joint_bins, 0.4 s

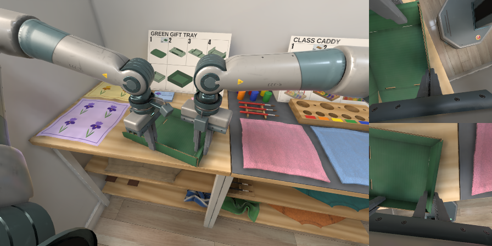R joints 103 6 -94 108 -78 83 -73, 458 88 40, -1 0 -100, -10 -99 0, 19. L joints 127 51 -126 137 -80 70 161, 426 254 23, 2 -1 -100, -99 10 -2, 2. Torso joints 499. Base. Head 20 42. Camera 133 30 450, 70 25 -67, 34 -94 0

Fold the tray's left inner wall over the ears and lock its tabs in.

128 128 128 128 128 128 128 28 128 128 128 128 128 128 128 0 128 128 128 128 128 128
